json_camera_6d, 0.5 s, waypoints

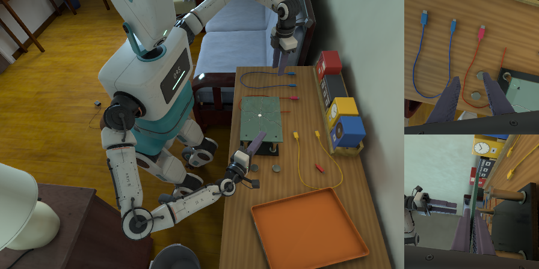R 233 6 883, 60 -68 41, 12 59 80, 6. L 334 -288 996, 13 57 81, 24 77 -59, 44. Base. Camera 861, -12 -57 -81
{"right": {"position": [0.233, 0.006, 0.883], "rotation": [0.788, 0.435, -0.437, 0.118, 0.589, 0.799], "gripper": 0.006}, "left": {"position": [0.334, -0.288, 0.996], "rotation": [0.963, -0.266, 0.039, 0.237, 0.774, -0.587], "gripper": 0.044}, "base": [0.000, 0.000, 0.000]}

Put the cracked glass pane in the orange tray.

{"right": {"position": [0.238, 0.039, 0.809], "rotation": [0.624, 0.579, -0.526, 0.101, 0.607, 0.788], "gripper": 0.000}, "left": {"position": [0.333, -0.289, 0.996], "rotation": [0.962, -0.270, 0.041, 0.242, 0.772, -0.587], "gripper": 0.044}, "base": [0.000, 0.000, 0.001]}
